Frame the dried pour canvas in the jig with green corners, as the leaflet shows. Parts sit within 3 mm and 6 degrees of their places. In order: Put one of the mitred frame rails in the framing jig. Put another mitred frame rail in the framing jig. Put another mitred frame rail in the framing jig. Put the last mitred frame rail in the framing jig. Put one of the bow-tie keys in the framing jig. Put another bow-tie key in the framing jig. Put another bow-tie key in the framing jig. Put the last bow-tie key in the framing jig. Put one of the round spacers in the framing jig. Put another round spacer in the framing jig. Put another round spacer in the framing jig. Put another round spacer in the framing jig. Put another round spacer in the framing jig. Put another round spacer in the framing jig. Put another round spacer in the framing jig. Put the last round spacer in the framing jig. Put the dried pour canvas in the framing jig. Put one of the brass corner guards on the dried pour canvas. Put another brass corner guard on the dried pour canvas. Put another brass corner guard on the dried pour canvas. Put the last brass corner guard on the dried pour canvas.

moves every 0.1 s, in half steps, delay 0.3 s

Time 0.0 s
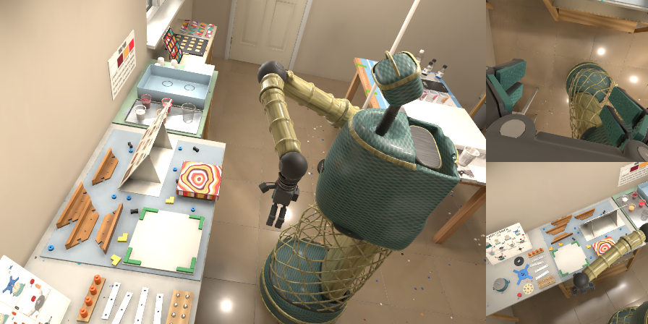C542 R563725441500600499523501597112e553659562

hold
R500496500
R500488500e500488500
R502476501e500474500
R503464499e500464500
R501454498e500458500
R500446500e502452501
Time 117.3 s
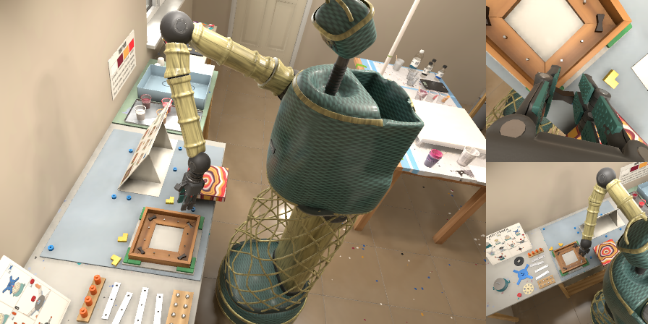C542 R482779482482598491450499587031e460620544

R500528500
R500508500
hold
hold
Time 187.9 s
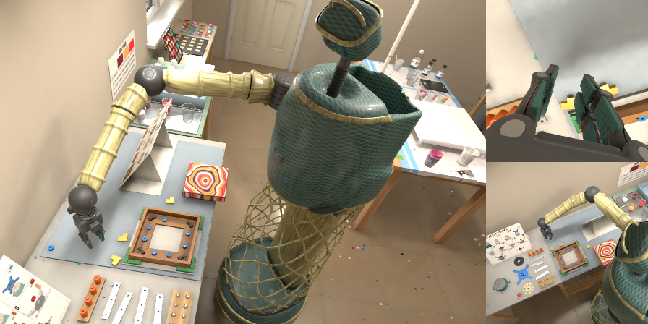C542 R400785438500600500567500574036e437669538

R488498542500506500500 B500500511
R489498536502506501500 B500500508
R490500531 B500500506
R492500523501502498500
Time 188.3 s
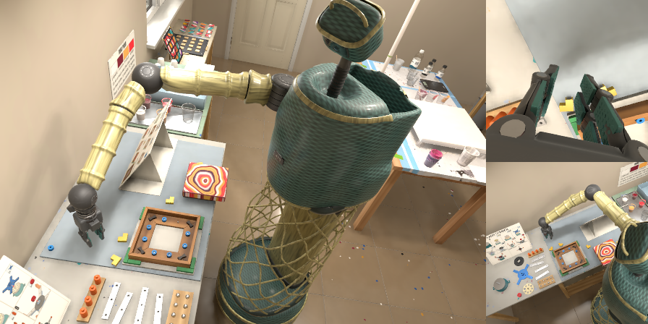C542 R400785439500600499567501574036e435668539

R495500518501502498500 B500500501
R498500515500502500500
R499500509
R498498506500502500500
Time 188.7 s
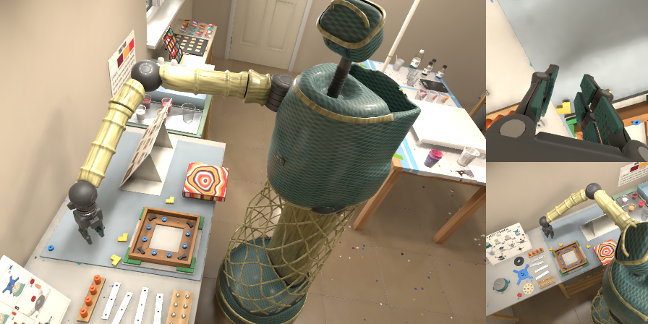C542 R399785442500600500568500573036e434667541

hold
hold
R497500498500498500500
R477504495502490501500
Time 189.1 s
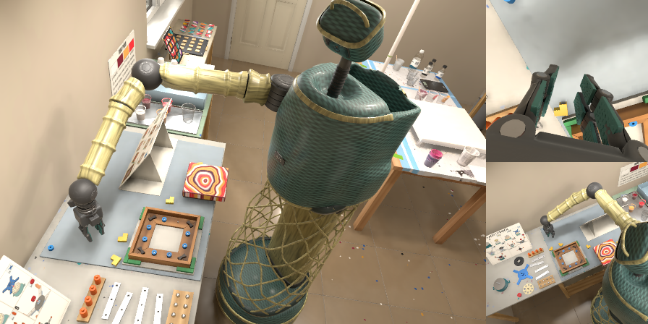C542 R398785445500600500569500572036e434667543

R452508491502478504500
R420514485503464507500
R396518481505454508500
R384520481504448509500
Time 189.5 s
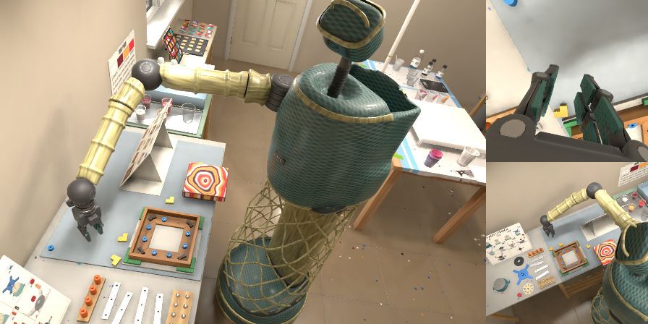C542 R396785445500600500567500574036e434667542

R384520478502448511500
R394518480502452511500
R411518484501460510500
R441524489500474507500
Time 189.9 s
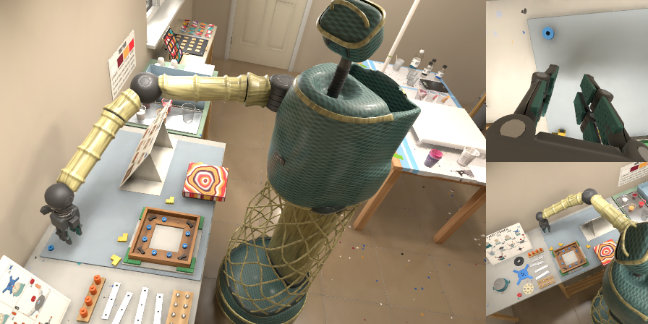C542 R378788442496600502544500590036e435676531

R471530493501486506500
R488520497500494504500
hold
hold
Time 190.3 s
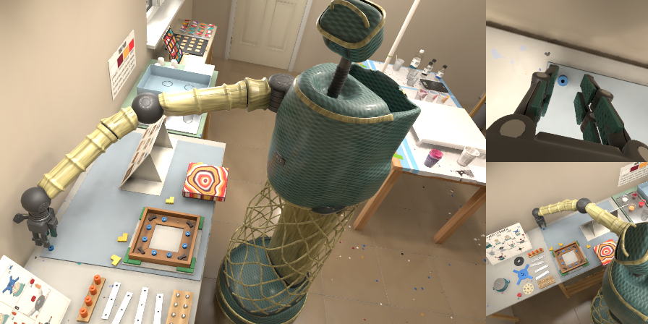C542 R356794438490599501512500599036e439688517

hold
R502514497
R503530495502500501500
R502536497
